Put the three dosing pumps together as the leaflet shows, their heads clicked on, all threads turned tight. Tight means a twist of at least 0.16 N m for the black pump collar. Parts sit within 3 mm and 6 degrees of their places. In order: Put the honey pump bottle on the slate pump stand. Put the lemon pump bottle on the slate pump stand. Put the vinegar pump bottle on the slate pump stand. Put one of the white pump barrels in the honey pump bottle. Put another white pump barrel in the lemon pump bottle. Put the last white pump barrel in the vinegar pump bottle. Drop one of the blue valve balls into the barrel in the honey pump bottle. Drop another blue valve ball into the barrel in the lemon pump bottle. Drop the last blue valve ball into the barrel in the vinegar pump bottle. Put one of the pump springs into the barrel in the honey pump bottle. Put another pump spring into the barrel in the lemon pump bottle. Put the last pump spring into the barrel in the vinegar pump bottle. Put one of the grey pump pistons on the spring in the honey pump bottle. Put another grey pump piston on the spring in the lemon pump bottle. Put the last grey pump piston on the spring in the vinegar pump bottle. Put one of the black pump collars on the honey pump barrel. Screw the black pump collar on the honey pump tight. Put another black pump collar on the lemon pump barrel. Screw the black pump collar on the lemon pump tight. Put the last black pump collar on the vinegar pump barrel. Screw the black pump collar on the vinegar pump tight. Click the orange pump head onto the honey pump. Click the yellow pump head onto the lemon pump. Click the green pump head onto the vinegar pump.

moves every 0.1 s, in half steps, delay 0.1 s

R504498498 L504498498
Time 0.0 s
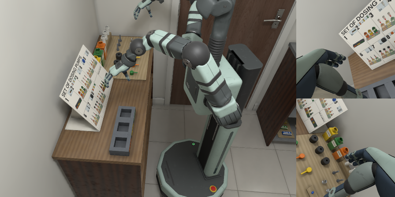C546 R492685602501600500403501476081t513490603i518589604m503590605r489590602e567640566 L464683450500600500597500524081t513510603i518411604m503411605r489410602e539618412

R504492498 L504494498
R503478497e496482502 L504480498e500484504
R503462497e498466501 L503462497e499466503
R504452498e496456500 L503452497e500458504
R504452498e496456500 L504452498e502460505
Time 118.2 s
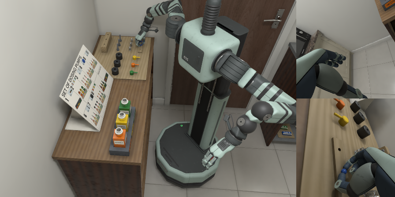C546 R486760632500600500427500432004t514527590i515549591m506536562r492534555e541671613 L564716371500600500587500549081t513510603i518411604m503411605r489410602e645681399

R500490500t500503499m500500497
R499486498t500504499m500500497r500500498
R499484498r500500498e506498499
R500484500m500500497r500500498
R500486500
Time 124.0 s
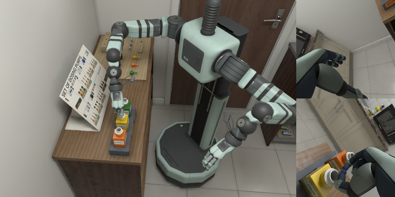C546 R467721435500600500514500401003t514527591i516547591m506537554r492536548e463663527 L564716370500600501587500549081t513510603i518411604m503411605r489410602e645681400

hold
hold
hold
Ri500497499
R501498502
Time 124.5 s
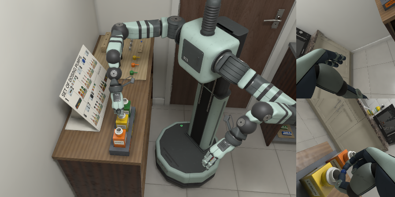C546 R467723436499600500514500401003t514527591i516547591m506537554r492536548e463665527 L564716370500600501587500549081t513510603i518411604m503411605r489410602e645682399

R501498506
hold
hold
hold
R502504504
R502510504
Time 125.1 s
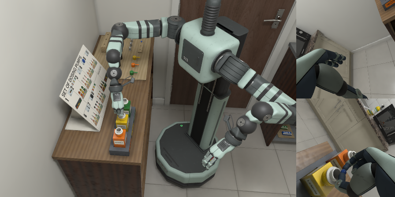C546 R466723436499600500514500401003t514527591i515547591m506537554r492536548e463665527 L564716371500600501587500549081t513510603i518411604m503411605r489410602e645682399

R502512504
R502510504
R502506504t500501500i500499500
Rt500499500i500501500
hold
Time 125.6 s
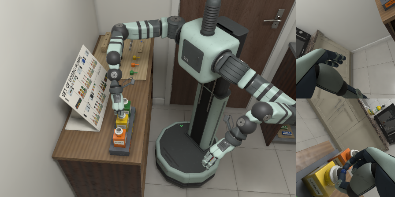C546 R467725436500600500514500401003t514527591i515547592m506537554r492536548e463667527 L564716370500600501587500549081t513510603i518411604m503411605r489410602e645682399

Rt500499500
Rt500499500i500501500
Rt500496500i499503500
Rt500495500i499505500
Rt500497500i499505500m500500502r500499502
